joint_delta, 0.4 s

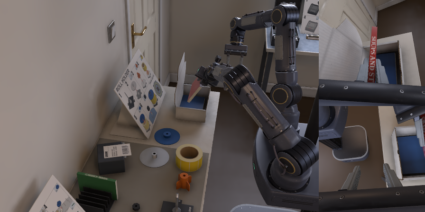R joints 33 10 -21 92 11 89 -144, 290 -444 218, 1 53 -85, 100 -3 0, 50. L joints -42 66 21 72 -60 18 -9, 445 -376 179, 34 -69 -64, -87 4 -50, 13. Torso joints 476. Base. Camera 373 1238 1141, 14 -81 -57, -98 -17 0

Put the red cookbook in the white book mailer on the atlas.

L517542488475491468487488 B500500500
